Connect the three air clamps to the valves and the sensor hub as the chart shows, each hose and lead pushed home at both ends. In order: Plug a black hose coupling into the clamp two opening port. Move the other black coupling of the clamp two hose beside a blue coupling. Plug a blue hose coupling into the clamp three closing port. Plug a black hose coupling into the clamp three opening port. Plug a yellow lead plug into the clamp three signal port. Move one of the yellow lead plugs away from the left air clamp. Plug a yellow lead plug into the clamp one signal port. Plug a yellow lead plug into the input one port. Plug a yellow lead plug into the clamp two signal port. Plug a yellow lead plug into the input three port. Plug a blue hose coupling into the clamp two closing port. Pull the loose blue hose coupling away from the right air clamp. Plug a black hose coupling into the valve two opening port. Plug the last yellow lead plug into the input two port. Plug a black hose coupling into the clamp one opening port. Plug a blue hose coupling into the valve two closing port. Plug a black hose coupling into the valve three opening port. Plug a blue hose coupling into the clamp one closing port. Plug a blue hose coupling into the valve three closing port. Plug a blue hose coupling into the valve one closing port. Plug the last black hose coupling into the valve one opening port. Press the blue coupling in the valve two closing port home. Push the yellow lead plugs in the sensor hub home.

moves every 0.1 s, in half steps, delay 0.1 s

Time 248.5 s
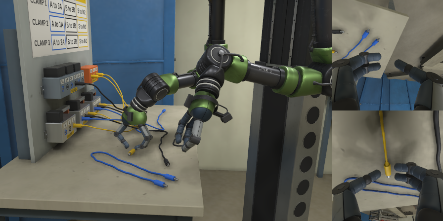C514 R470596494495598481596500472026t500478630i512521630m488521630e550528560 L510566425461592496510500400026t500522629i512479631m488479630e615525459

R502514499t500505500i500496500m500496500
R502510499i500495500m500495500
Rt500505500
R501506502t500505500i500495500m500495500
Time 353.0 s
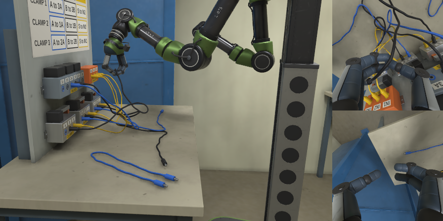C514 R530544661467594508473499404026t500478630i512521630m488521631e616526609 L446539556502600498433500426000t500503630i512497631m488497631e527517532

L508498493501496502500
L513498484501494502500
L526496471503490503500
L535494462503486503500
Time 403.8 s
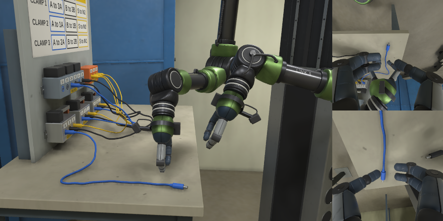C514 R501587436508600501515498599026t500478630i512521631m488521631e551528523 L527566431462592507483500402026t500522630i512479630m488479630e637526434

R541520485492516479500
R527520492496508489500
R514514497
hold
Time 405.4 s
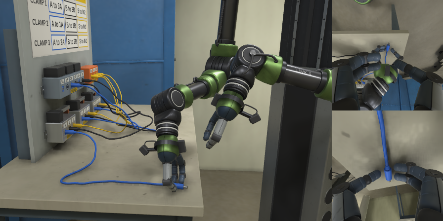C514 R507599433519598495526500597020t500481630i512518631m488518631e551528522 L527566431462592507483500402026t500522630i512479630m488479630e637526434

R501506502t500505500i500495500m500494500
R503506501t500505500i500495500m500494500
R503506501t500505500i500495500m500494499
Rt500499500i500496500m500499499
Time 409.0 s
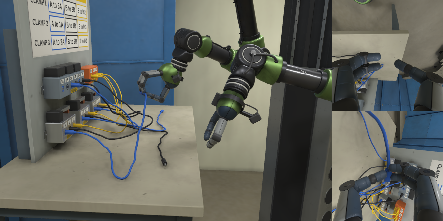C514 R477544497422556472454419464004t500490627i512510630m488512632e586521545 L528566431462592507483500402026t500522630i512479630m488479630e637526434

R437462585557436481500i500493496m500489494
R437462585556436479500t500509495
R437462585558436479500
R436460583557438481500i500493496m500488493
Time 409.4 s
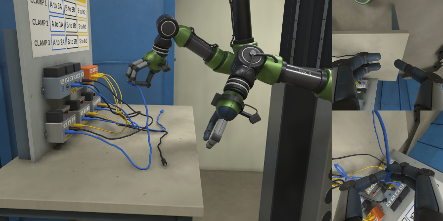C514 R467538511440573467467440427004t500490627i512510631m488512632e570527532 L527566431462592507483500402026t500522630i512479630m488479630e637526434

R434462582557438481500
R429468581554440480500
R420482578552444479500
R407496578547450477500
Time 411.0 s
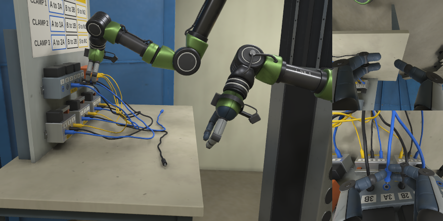C514 R425545540482598488512490401004t500490628i512510630m488512632e518520529 L527566431462592507483500402026t500522630i512479630m488479630e637525434

hold
hold
hold
R504496499
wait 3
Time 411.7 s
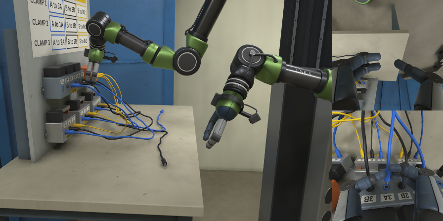C514 R425545540481598488512490401004t500490628i512510631m488512632e518520529 L527566431462592507483500402026t500522630i512479630m488479630e637526434

hold
hold
R500494500502498493500
R496490501502498487500
R490488502503496480500
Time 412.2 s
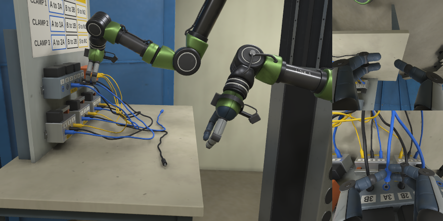C514 R425545540483598488512490401004t500490628i512510630m488512632e517519529 L527566431462592507483500402026t500522630i512479630m488479630e637526434

R486488503503496480500
R485492501503496484500
R488496502
R492500501
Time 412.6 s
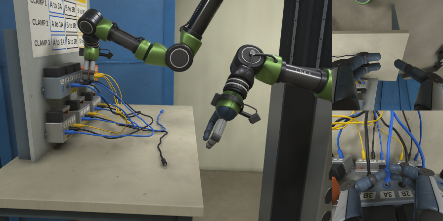C514 R423543540494599490513490401004t500490628i512509630m488512632e510516529 L527566431462592507483500402026t500522630i512479630m488479630e637526434

R492500501
R492500501
R489498500
R491496499t500508496i500494497m500490494
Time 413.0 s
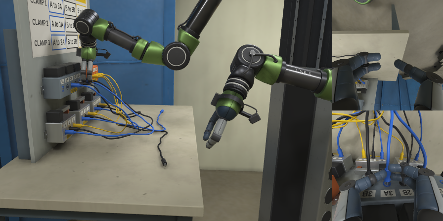C514 R421544540495599490513490401004t500490628i512509630m488512632e508515529 L527566431462592507483500402026t500522630i512479630m488479630e637525434

R491494499
Rt500509495i500493496m500489494
Rt500510494i500492495m500488493
Rt500511493
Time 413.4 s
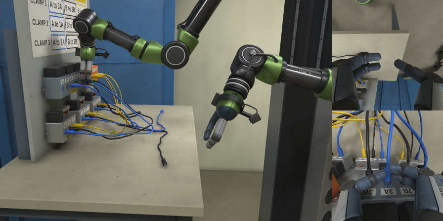C514 R420543540494599490513491401004t500490628i512509630m488511632e507514529 L528566431462592507482500402026t500522630i512479630m488479630e637526434

hold
hold
R496498499t500514490i500489493m500484490
R491498499t500515490
R483498500t500515489
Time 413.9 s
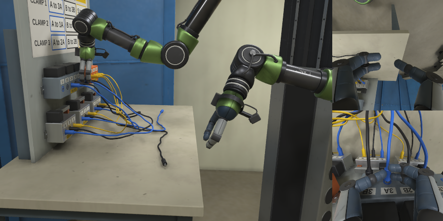C514 R420544540495599490513490401003t500490628i512509630m488512632e507514529 L527566431462592507483500402026t500522630i512479630m488479630e637526434

R477498500i500489493m500483490
R472498500
R470498500
hold
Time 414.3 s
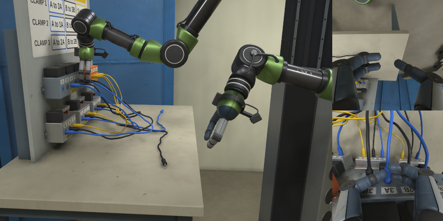C514 R419543541495599490513490401003t500490628i512509630m488512633e505513529 L528566431461592507482500402026t500522630i512479630m488479630e637526434

R478500499
hold
hold
R487498498
R493500498
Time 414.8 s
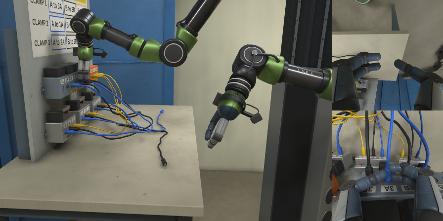C514 R419543541495599490513490401003t500490628i512509630m488512633e505513529 L528566431461592507483500402026t500522630i512479630m488479630e637526434

R501500497
R508500497
R508500497
R508500497
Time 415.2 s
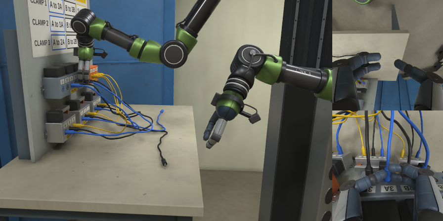C514 R419544540494599490513491401003t500490628i512509630m488512633e506514529 L527566431462592507483500402026t500522630i512479630m488479630e637526434

hold
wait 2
Rt500509493i500494495m500489492
Rt500499499i500503499m500499496
Rt500491502i500509501m500506498
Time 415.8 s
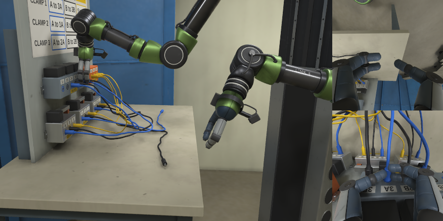C514 R419544540494599490513491401004t500489627i512509630m488512632e507514529 L527566431462592507483500402026t500522630i512479630m488479630e637525434

Rt500490502i500510501m500508498
Rt500489503m500508500
Rt500495501i500504500m500504500
Rt500499500i500501500
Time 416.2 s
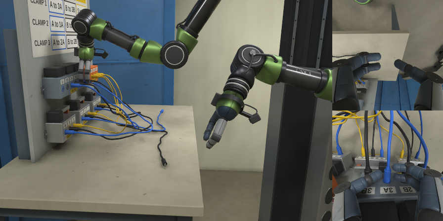C514 R420544540494599490513491401022t500480629i512519631m488519630e507514529 L527566431462592507483500402026t500522630i512479630m488479630e637525434

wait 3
Rt500500501
hold
R506494500
R509488501t500499501
R520478501
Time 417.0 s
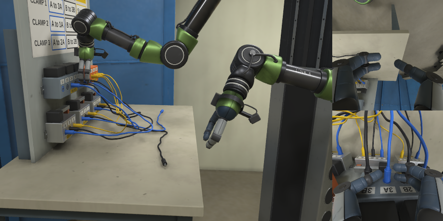C514 R420543540494599490513491401022t500480630i512519631m488519630e507514529 L527566431462592507483500402026t500522630i512479630m488479630e637526434

R532466505501502502500t500500499
R550456516499508504500t500500499
R567448531500516506500t500498499i500502500m500502500
R584450557500528511500t500498500
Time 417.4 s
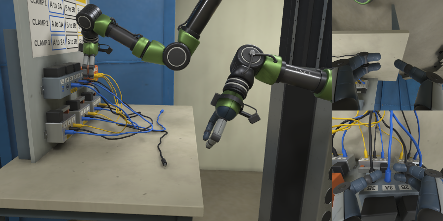C514 R426537542492599490510491401023t500480629i512519631m488519630e511517530 L527566431462592507483500402026t500522630i512479630m488479630e637525434

R595460578501538515500
R601476597502546518500
R604492609505552519500
R604510615505556519500
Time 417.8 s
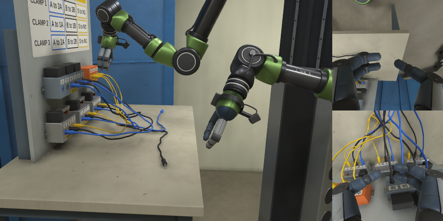C514 R441532557480598494487491401026t500478629i512521631m488521630e523522533 L527566431462592507482500402026t500522630i512479630m488479630e637525434

R603522618504560516500
R599532619502562512500
R596540618502564510500
R592550618502566506500
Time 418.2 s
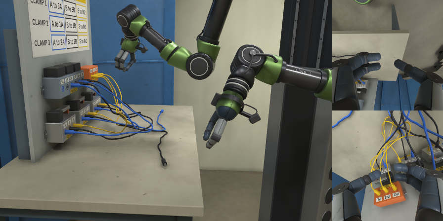C514 R457537576472596503456490411026t500478629i512521631m488521630e535525536 L527566431462592507482500402026t500522630i512479630m488479630e637526434

R589556616501568504500
R585564616499568503500
R582568615499570503500
R580576614498570501500
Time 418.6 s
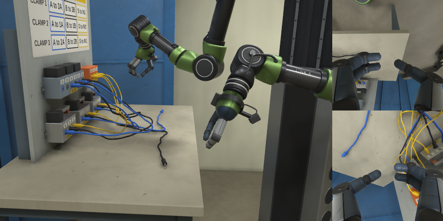C514 R471547596473595513426488434026t500478629i512521631m488521630e541526537 L527566431462592507483500402026t500522630i512479630m488479630e637526434

R576580611497570499500
R571586608497568497500
R566592606497568492500
R563600603497568491500
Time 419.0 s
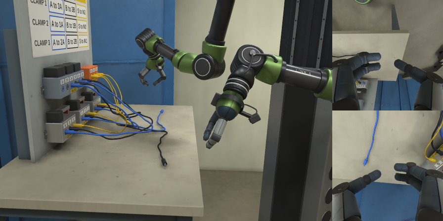C514 R482561614481596521406488468026t500478629i512521631m488521630e540526542 L527566431462592507483500402026t500522630i512479630m488479630e637526434

R557604598495568487500
R550608590493564486500
R540606581493556486500
R530596566495544487500
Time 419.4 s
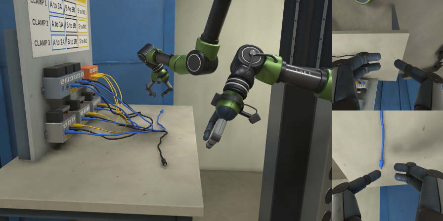C514 R491579630496598521400495504026t500478629i512521631m488521630e533522554 L527566431462592507482500402026t500522630i512479630m488479630e637526434

R523580551496530489500
R514556533497518492500
R509536520
hold
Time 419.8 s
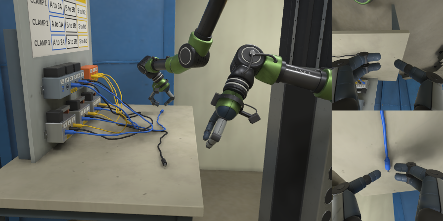C514 R494590637504598519402501518026t500478629i512521631m488521630e527517564 L527566431462592507483500402026t500522630i512479630m488479630e637526434

R503506503
hold
hold
hold
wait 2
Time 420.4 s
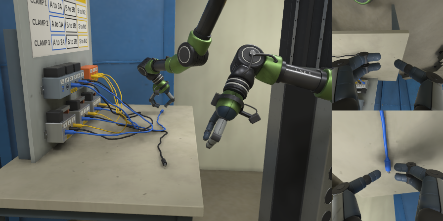C514 R494591637504598519402500518026t500478629i512521631m488521630e527516564 L527566431462592507483500402026t500522630i512479630m488479630e637526434

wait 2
R500506500501502502500
R501514502501504502500
R501524504
R501530504
R503530501500502500500
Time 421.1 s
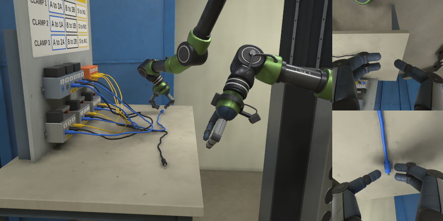C514 R494595638504598519402500520026t500478629i512521631m488521630e526515566 L527566431462592507483500402026t500522630i512479630m488479630e637526434

R501526497
R502520495
R500512494t500504500i500496500m500496500
R501508496t500505500i500495500m500495500
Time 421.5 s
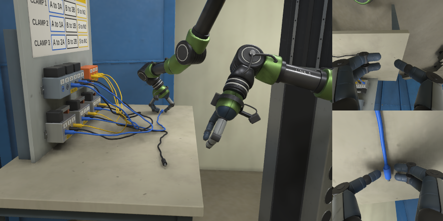C514 R493599637504598519402500520025t500479629i512520630m488521630e525514567 L527566431462592507483500402026t500522630i512479630m488479630e637526434

Rt500505500i500495500
R503506497t500505500i500495500m500495500
R504506499t500505500i500496500m500495500
Ri500496501m500495500
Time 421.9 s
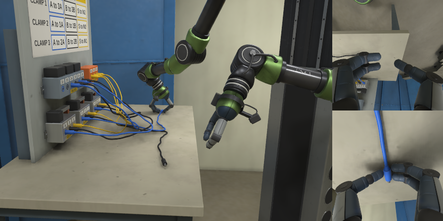C514 R493599637504598519402500520012t500485629i512514630m488515631e525514567 L527566431462592507483500402026t500522630i512479630m488479630e637525434

Rt500499501i500499501m500499500
Rt500503498i500498499m500497498
Rt500508495i500495497m500494496
Rt500511493i500493496m500491495
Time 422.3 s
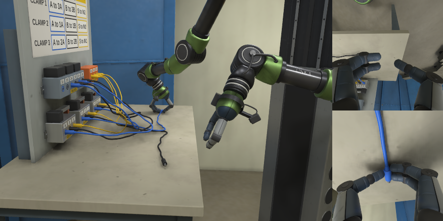C514 R493599637504598519402500520009t500487628i512513629m488513630e525514567 L527566431462592507483500402026t500522630i512479630m488479630e637526434

Ri500493497m500492496
Rt500509495i500493498
R504500499
R503496497
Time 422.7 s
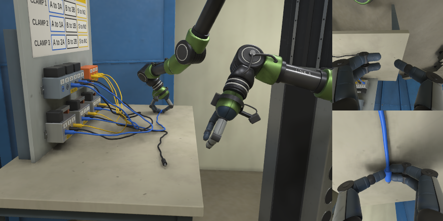C514 R493599637504598519402500520008t500488627i512512628m488513630e525514567 L527566431462592507483500402026t500522630i512479630m488479630e637526434

R505484496500498500500m500492496
R510466492500492500500
R516442486501484502500t500506497i500494498m500494498
R526416473501474502500t500505498i500495498
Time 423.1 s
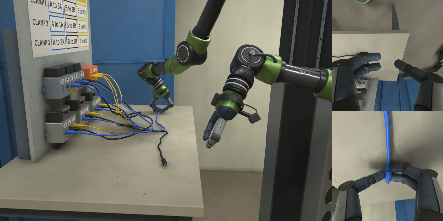C514 R494595636503598519401499517007t500489627i512513630m488512630e528517564 L527566431462592507483500402026t500522630i512479630m488479630e637526434

R532400461499464503500t500506497
R535394445499458503500t500508496i500493497m500493497
R532398429499452503500t500509495i500492496m500492496
R527410409499450503500t500510495
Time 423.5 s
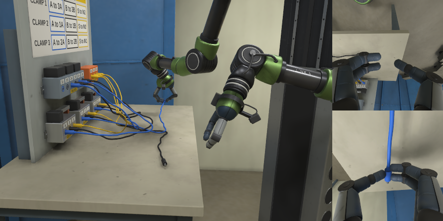C514 R499579629497598519400498495007t500489627i512513630m488512630e538524551 L527566431462592507483500402026t500522630i512479630m488479630e637526434

R519420395499448503500
R514430382499448503500
R510436375498448501500
R508440371498446501500
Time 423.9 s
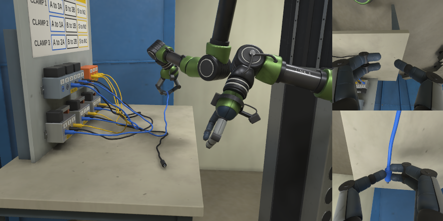C514 R501567611490598517406496467007t500489627i512513630m488512630e549527535 L527566431462592507483500402026t500522630i512479630m488479630e637526434

R504444371498446501500
R497450369499446503500
R487458371499448503500
R478466370499448503500
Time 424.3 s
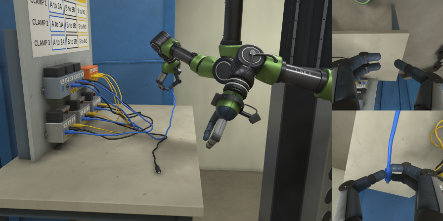C514 R500559590485598513420496440006t500489627i512513630m488512630e562528525 L527566431462592507483500402026t500522630i512479630m488479630e637526434

R471472368499448503500
R468478367499448503500
R468482365499448504500
R470488364498448505500
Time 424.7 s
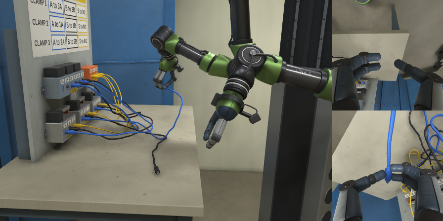C514 R495554568481598508440495420006t500489627i512513630m488512630e573526523 L527566431462592507483500402026t500522630i512479630m488479630e637526434

R472492363498448507500
R472496363498448507500
R473496363499450509500
R478496363500452511500
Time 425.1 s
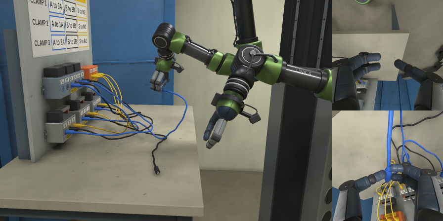C514 R490553546476597503466494406006t500489627i512513630m488512631e579525530 L527566431462592507483500402026t500522630i512479630m488479630e637526434

R480494363498454513500
R480490363497454514500
R476484364497456514500
R469480369495460515500
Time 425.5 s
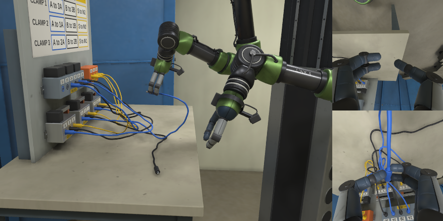C514 R487552524470595496491493401006t500489627i512513630m488513631e578525538 L527566431462592507483500402026t500522630i512479630m488479630e637526434

R459474376497466514500
R443470391496472512500
R424462408500476511500
R406456428500482506500i500491496m500491495
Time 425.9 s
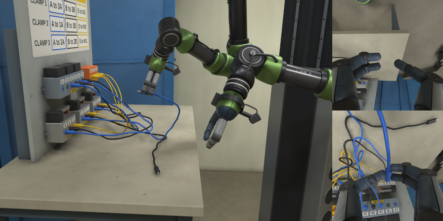C514 R478547505465593490509492401006t500489627i512513630m488513631e567527536 L527566431462592507483500402026t500522630i512479630m488479630e637526434

R390452444502488506500t500506497i500493497m500493497
R380452457503494501500
R372458470504498499500
R366470487504502494500
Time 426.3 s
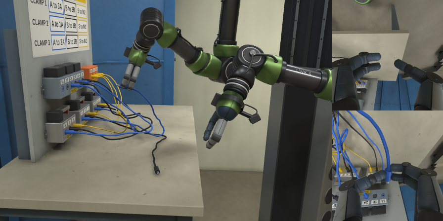C514 R459540497464593489514494401007t500489628i512513631m488513631e548527524 L527566431462592507483500402026t500522630i512479630m488479630e637526434

R362486501502508489500t500507496m500492496
R362502514503512484500t500508495i500492495
R372516521501516480500t500509494i500491495m500491495
R389524521501516480500t500510494i500490495m500490495
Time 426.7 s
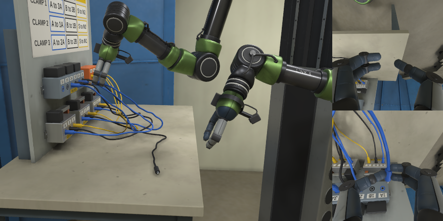C514 R437540497472596493509495401006t500489627i512513631m488512631e526522516 L527566431462592507483500402026t500522630i512479630m488479630e637526434

R411526518500516483500
R436524511500512487500
R459518504499508492500
R477512502501504496500
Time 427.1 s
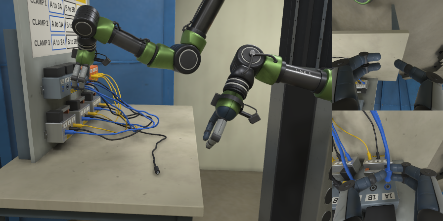C514 R424544500480598494501495400006t500490627i512512631m488512631e513516513 L527566431462592507483500402026t500522630i512479630m488479630e637525434

Rt500507497i500493496m500492496
R498502501500502500500t500506497m500493496
R500498500
hold
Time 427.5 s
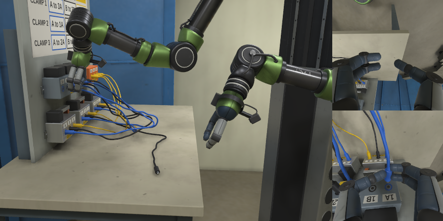C514 R423545500481598495500495400006t500489628i512512631m488512631e511515513 L527566431462592507483500402026t500522630i512479630m488479630e637525434

hold
hold
R499496503499494498500
R497492503499486498500
R491490503501482497500
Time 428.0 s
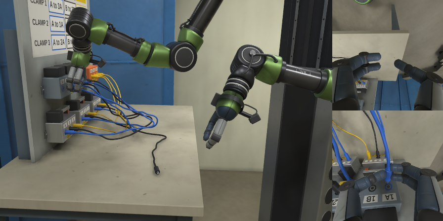C514 R422545500481598494501495400006t500489628i512512631m488512631e511515513 L527566431462592507483500402026t500522630i512479630m488479630e637525434

R489490504502480499500
R488494502500486500500
R490498502t500507496
R490500502
